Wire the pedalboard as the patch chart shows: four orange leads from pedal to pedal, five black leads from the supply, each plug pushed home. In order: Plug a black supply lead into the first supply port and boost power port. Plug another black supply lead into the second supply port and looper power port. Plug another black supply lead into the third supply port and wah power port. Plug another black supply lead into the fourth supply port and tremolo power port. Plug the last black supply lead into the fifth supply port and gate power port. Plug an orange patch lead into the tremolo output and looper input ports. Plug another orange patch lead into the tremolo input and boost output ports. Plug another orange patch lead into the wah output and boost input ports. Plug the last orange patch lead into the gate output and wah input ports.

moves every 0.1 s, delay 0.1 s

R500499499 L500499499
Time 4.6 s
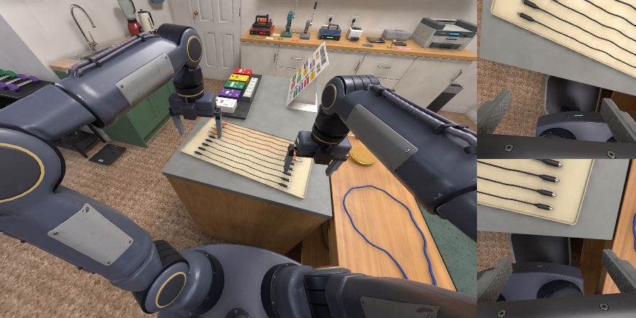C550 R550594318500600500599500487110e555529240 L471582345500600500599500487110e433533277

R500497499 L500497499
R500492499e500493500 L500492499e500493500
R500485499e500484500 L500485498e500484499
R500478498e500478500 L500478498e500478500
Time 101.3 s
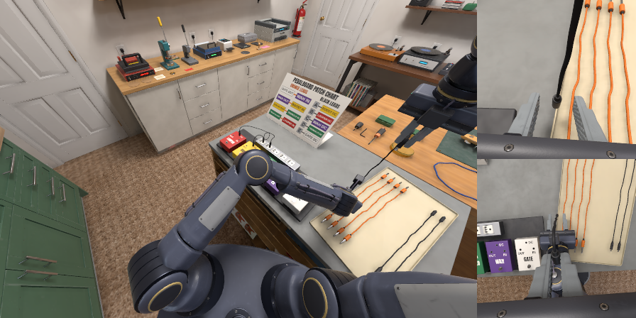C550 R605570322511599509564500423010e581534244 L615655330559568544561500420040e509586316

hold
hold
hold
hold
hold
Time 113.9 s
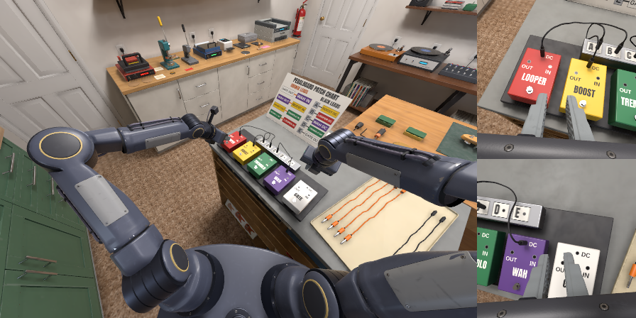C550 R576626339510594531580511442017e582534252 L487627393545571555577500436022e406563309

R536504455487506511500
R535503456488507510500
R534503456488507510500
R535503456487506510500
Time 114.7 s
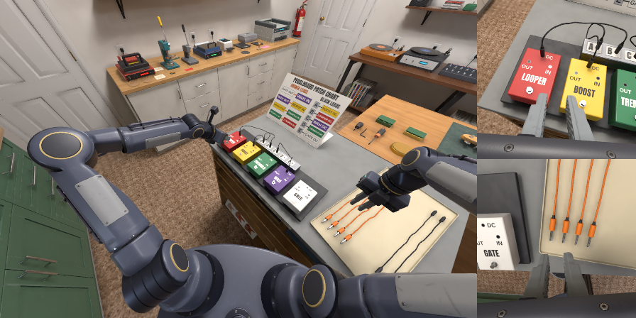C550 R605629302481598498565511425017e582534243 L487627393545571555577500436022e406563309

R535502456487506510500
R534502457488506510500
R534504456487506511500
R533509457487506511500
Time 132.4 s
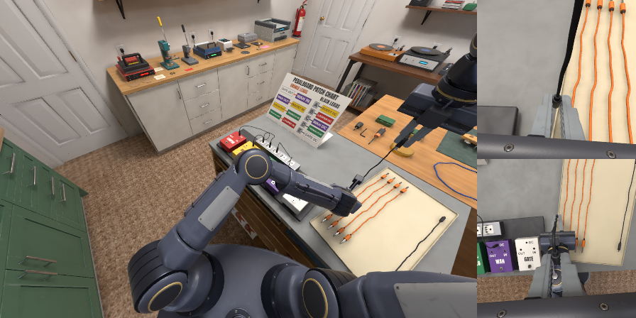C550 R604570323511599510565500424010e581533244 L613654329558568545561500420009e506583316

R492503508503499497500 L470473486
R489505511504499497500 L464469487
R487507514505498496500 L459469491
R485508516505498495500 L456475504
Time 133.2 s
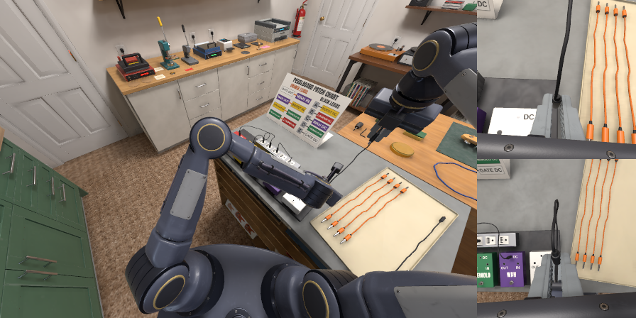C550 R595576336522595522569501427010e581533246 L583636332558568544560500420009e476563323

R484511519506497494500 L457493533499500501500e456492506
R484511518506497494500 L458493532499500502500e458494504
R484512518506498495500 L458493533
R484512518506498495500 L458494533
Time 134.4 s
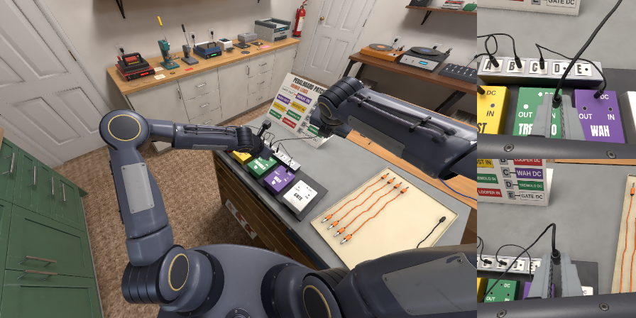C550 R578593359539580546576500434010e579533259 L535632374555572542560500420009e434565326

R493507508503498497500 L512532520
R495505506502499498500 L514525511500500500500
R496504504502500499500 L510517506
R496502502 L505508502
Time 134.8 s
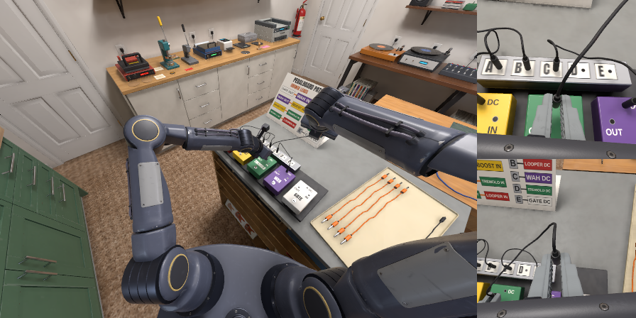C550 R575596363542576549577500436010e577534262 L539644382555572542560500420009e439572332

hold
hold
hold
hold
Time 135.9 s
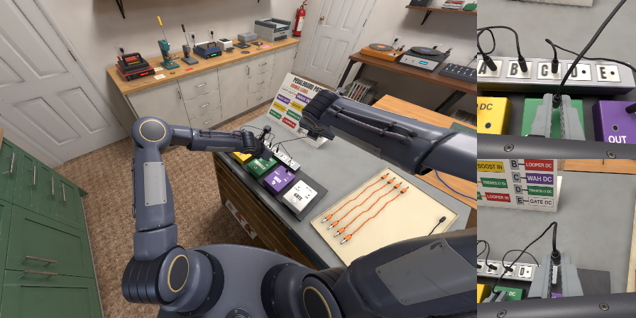C550 R575597363542576550577500436010e577534262 L540646383555572542560500420009e440573332

L498507500e499507503
L498508500
L499506499
L500505499
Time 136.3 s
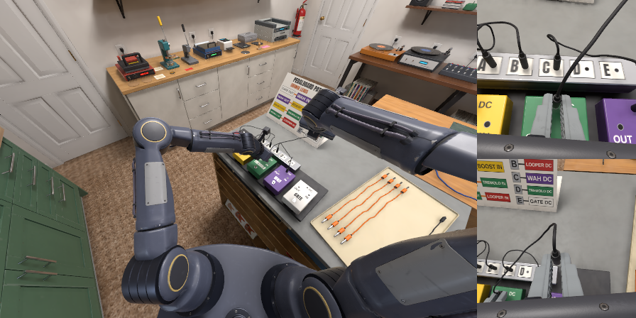C550 R575597363542576550577500436010e577534262 L540648383555572542561500420009e440574333

R500499498 L500506498
L499510499
L499513498
L498512498
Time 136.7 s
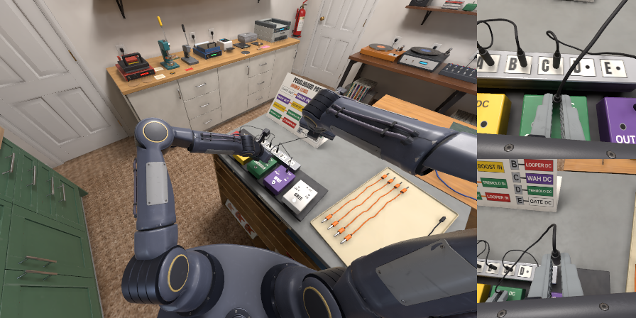C550 R575596363542576550577500436010e577534263 L540651383556571542560500420009e441575334

hold
L499502499
L499499499
hold
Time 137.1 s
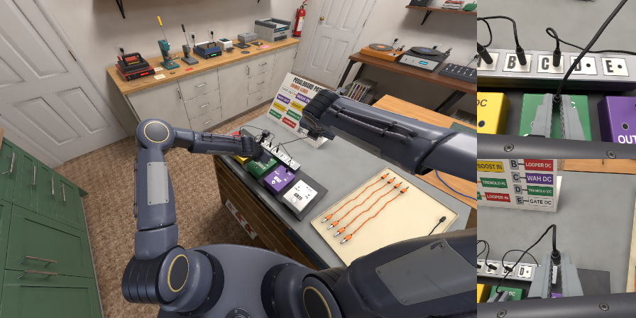C550 R575597363542576550577500436010e577534262 L540651383556572542560500420009e441575334

L499498499
hold
hold
L499498499500500500513
hold
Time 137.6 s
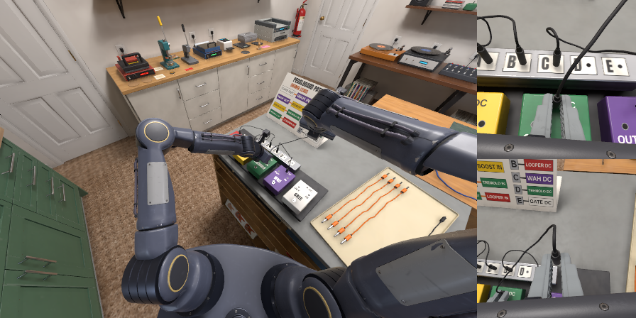C550 R575596363542576550577500436010e577534262 L540651383555572541560500420009e441575334

hold
hold
hold
hold
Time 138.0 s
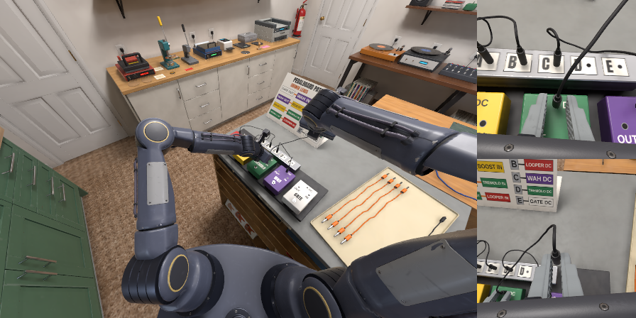C550 R575596363542576550577500436010e577534262 L540651383555572541560500420022e441575334

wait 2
R498504504501499499500 L495494495
R496510511 L489486491
R493518521501498499500 L483477486
R491524529502497498500 L479470484
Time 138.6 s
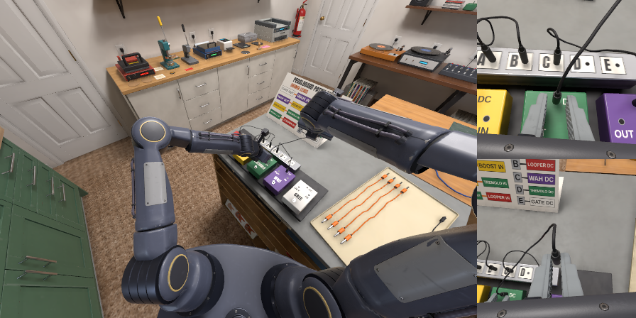C550 R574599367542575551577500437010e576535268 L537647381555572542560500420022e437571330

R490530534503496498500 L474463483e472478478
R489532536504496498500 L470459485500499500500e468478474
R487534533503497499500e491516540 L461467494500496500500e467483474
R486535527503497499500 L454478506501493500500e468489475
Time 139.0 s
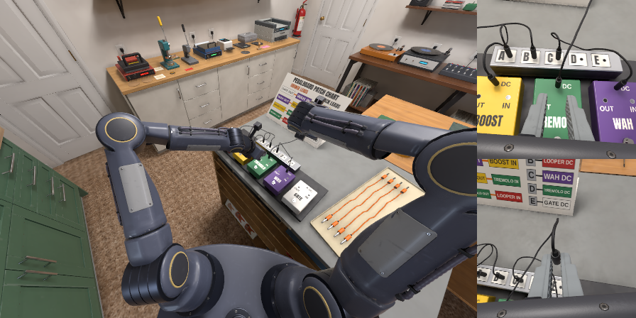C550 R570613381542572556580500440010e572540284 L526632375555572543562500421022e424561320

R484537513502497499500 L449489516501492500500
R482538500 L447494521501491499500
R483537491 L448497521500491499500
R487537489501500500500 L452497520501491499500
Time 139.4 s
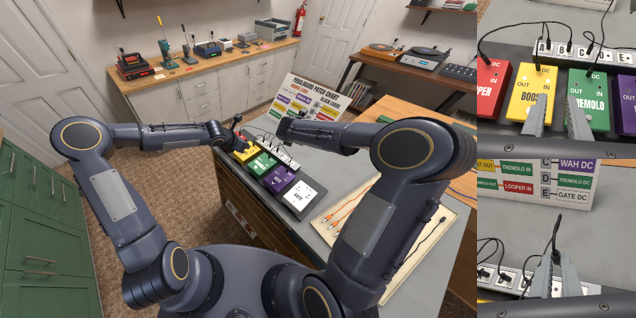C550 R563629386541571558582500443010e567544293 L504628382550571550571500429022e413559311

R492535492 L464498515501493500500e485504491
R496533494 L475499511501495500500e489504495
R499526497 L488500505
R500519498
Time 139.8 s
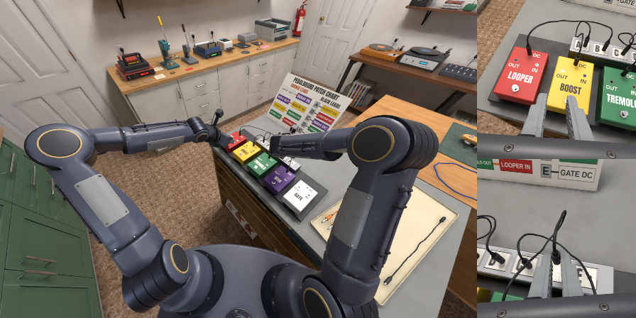C550 R560643383541570559582500443010e563548299 L491628389545570555577500436022e408560307

R501510499
R500503499
hold
hold
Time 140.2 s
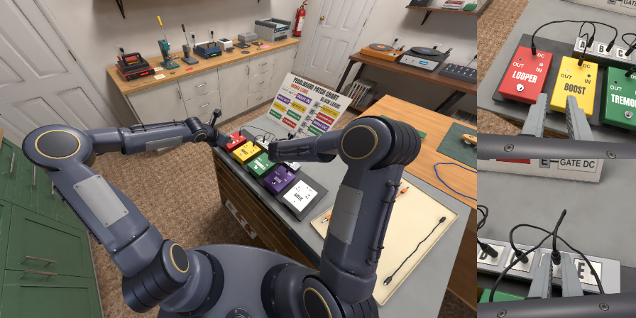C550 R560647383541570559582500443010e563550301 L490628389545570555577500436022e408560307

hold
hold
L501499499
hold
L501499499
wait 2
R501501498
R500503498499500500500
R500505498
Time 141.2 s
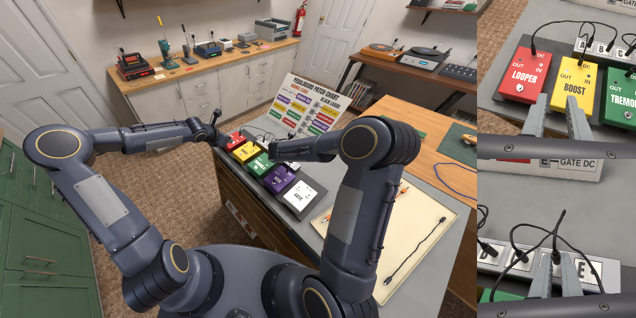C550 R560648383541570559582500443010e563550301 L490628389545570555577500436022e408560308

R500505499
R501505499
R501506499
R500509498
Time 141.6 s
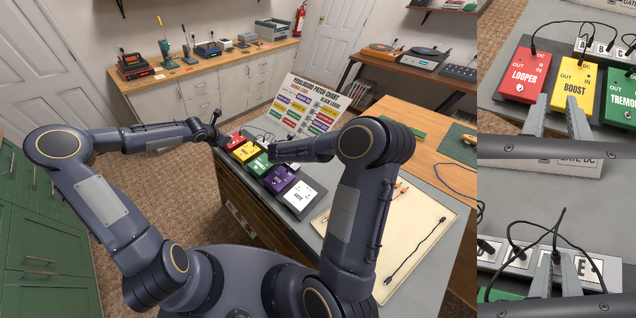C550 R560650383541570558582500443010e562551302 L491628389545570555577500436022e408560308

R500513498
R500512498
hold
R501502498 L501499499
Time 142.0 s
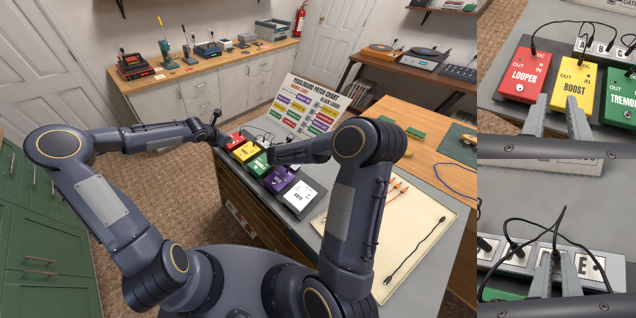C550 R560652383542569559582500443010e561552304 L491628389545570555577500436022e408561308

R501499498
R501498498
hold
hold
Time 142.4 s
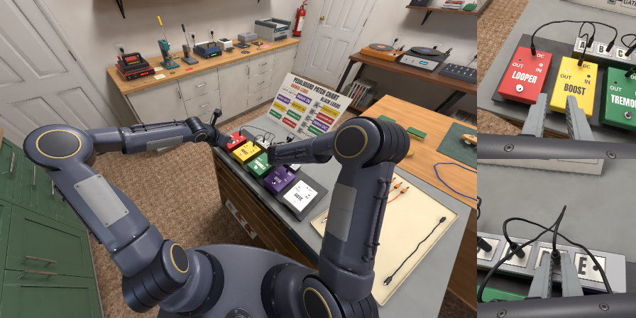C550 R560652383541571558582500443010e562552303 L491628389545570555577500436022e408560307

R501498498500500500512
hold
hold
hold
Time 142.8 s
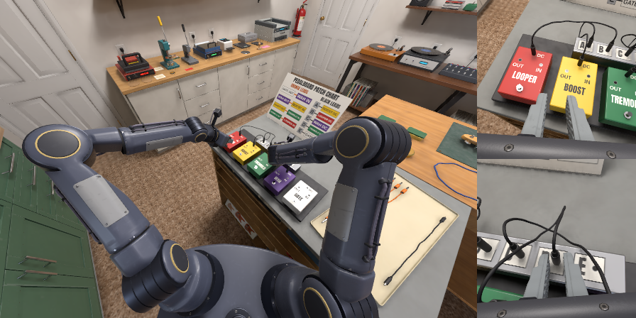C550 R560652383540571558582500443022e562551303 L491627389545570555577500436022e408560307

hold
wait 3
R497494494
R493487489
R489478484
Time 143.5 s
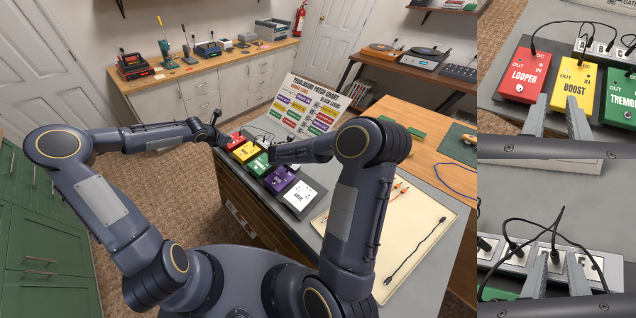C550 R559650381541571558582500443022e562550301 L491628389545570555577500436022e408560307

R487470481
R487461480
R488454479
R494454475499501502500
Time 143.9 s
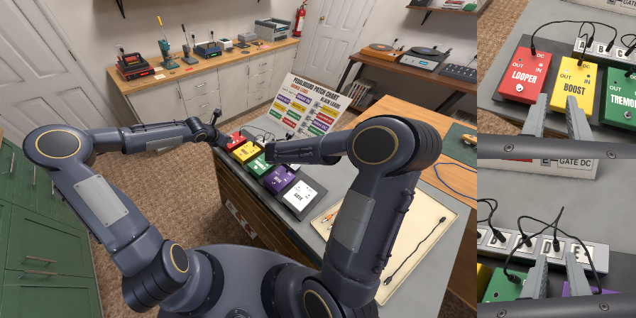C550 R554637374540571558582500443022e563541290 L491628389545570555577500436022e408560308

R502460469496502504500
R515475462493503507500
R527492458490504510500
R535502457489504512500
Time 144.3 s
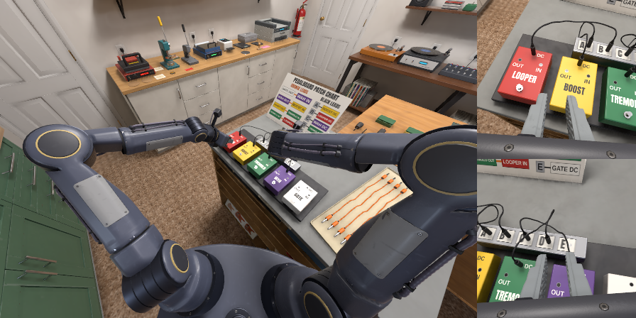C550 R557623361536577552580502441022e573535272 L491627389545570555577500436022e408560308

R536505457489505512495
R536505456489505512500
R536504455489505512500
R536504455489504512500
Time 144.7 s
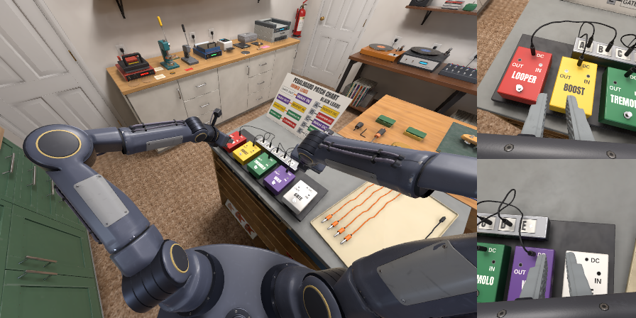C550 R571625343525589537576506435020e581534254 L491628389545570555577500436022e408561308

R535505455488504512500
R535504456488504511500
R535504456488505511500
R534503457489505512500
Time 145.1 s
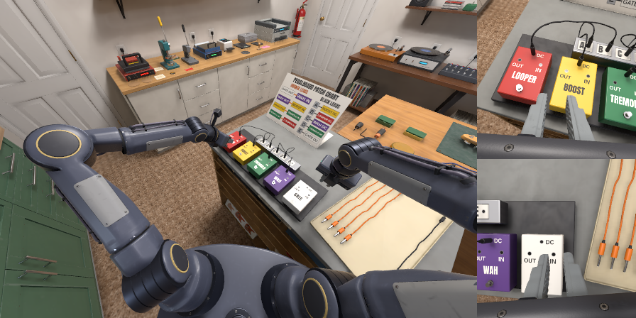C550 R586627324510597521570508429017e581534241 L491628389545570555577500436022e408561308

R534503457489504512500
R535503456489504511500
R535503455488504511500
R534503457489504511500
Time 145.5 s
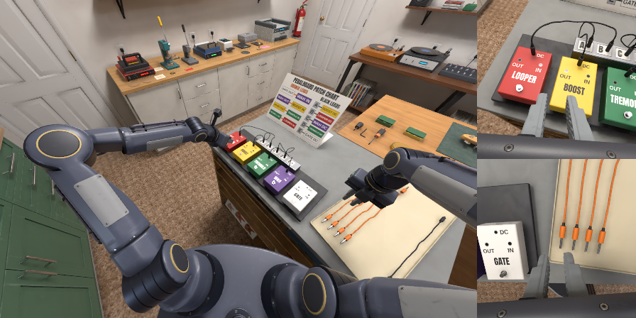C550 R600628306494600506564508424017e580533238 L491627389545570555577500436022e408561308

R534503457489504512500
R533502457488504511500
R534501456488504511500
R534502456489504511500
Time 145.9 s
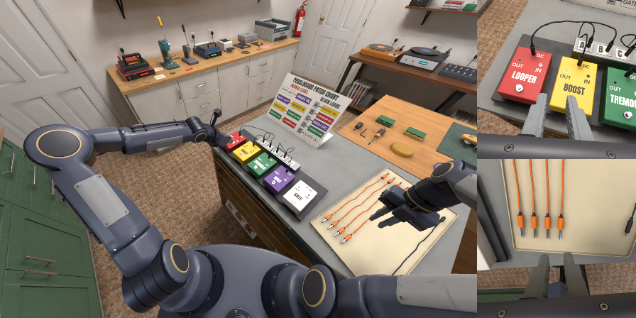C550 R614629288477597490558506419017e582534245 L491628389545570555577500436022e408561308

R534504457489504512500
R532509459488504512500
R529516461488503513500
R524528466488503513500
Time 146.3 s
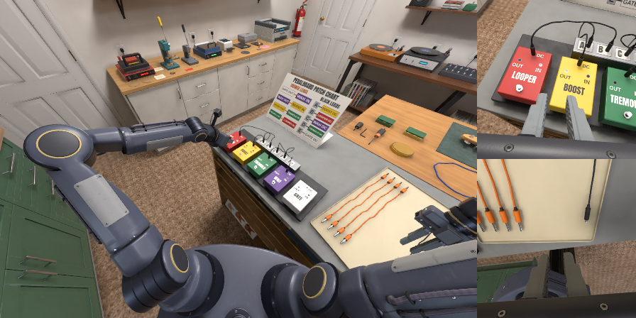C550 R628632271459588478552503415017e593540259 L491627389545570555577500436022e408561308

R517538474489502513500
R509544484491501511500
R503544492494500509500
R500534497496500506500
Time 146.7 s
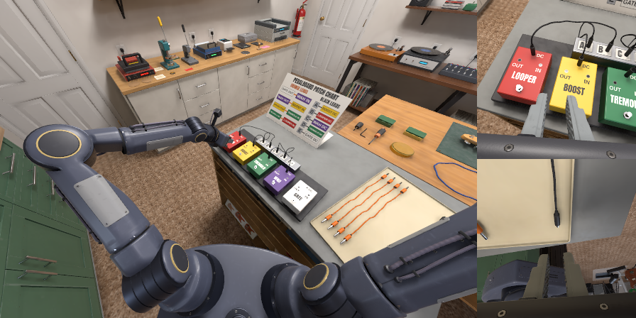C550 R634648262443575467550500413017e609556272 L490627389545570555577500436022e408561308

R498523499497500504500
R498512499
hold
hold
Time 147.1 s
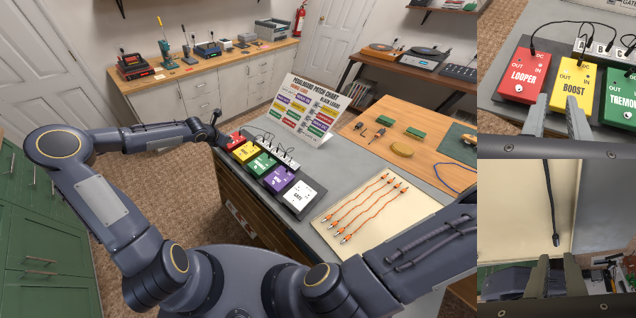C550 R634657261439571464550500413017e613562275 L490627389545570555577500436022e408560308

hold
hold
hold
R496501497
R491504495
